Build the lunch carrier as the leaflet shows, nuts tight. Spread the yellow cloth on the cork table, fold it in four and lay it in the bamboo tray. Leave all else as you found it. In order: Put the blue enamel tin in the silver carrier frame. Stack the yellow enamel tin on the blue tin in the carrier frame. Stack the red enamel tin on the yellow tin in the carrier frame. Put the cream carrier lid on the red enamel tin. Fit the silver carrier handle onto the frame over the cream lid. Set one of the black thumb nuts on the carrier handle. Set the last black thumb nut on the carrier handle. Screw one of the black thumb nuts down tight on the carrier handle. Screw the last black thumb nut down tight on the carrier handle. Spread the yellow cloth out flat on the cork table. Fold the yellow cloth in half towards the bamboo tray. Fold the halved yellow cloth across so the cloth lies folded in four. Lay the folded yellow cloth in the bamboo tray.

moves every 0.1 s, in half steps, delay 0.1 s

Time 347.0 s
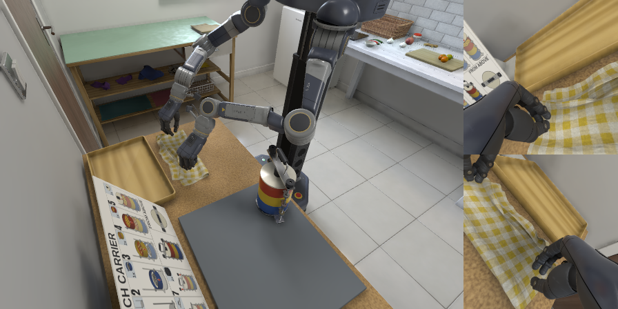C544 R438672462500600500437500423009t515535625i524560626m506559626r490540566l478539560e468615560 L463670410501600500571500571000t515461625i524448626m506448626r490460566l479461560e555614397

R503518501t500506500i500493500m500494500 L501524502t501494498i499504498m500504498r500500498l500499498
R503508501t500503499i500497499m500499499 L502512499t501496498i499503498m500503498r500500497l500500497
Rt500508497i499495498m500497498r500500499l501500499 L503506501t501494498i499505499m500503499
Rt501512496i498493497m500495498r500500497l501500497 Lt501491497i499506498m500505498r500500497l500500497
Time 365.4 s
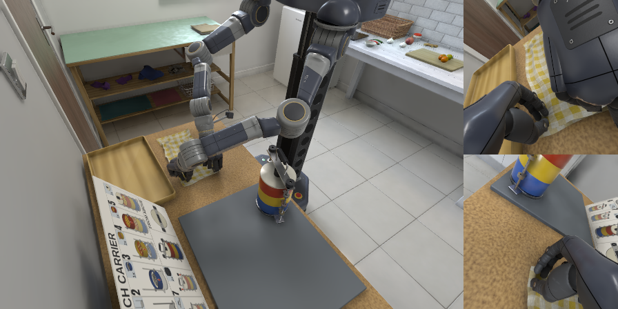C544 R488676413500600500535500406005t515533624i520553621m506552619r490541562l478540557e467606511 L461676398503600497565495424002t516458622i522441626m505441625r490459562l479460556e546604394

R500486500503500501500t500500501l500499501 L504486499503500503500i500497500r500500502
R498488501r500500502 L506490498503500503500m499501500l500500502
R497494499t500503500 L506496498505500503500r500500502
R497498499502500499500r500499501l501500501 L504498499505500503500
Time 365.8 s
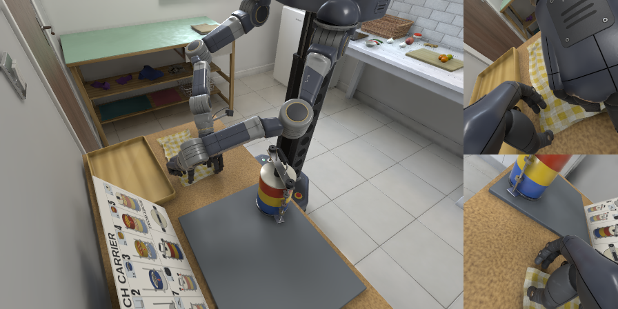C544 R487673412499600501535501406038t515520625i524572625m506573625r490541565l478539559e467605511 L462673397501600498565498424037t515478624i524427625m507427625r490459565l478460558e548604394

R497502499503500501500l501500501 L504502501503500503500
R498504501r500499501 L504504501501500504500l501501501
R501506502 L503504501
R501508504 L501506502e490496501
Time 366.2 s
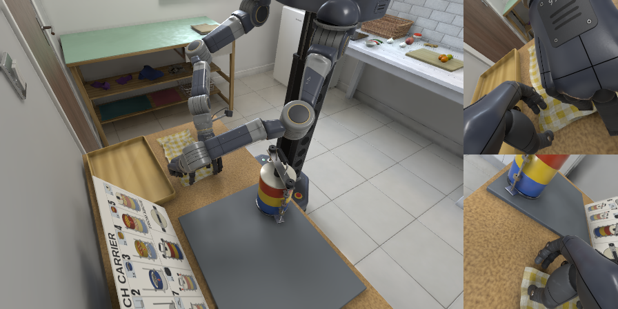C544 R487673411499600502535502406036t515521624i524573625m506573625r490540566l479539560e467605509 L462674396499600501565501424037t515479624i524427625m506428625r490459566l478461559e549605394

R501508504 L501510504
R501510502 L501510502
R501510502e502498493 L501510504
R501508502e503498495 L501508504
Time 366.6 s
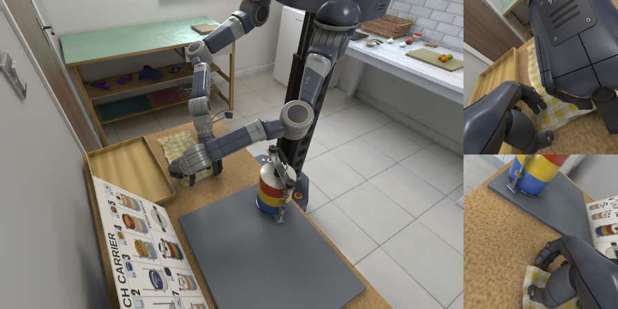C544 R487676412499600502535502406036t515521624i524573625m506573625r490540566l479539560e468606509 L462676396499600501565502424037t515479624i524427625m506428625r490459566l479461560e548605394

R501504502
L503504501
Rm501500500
hold
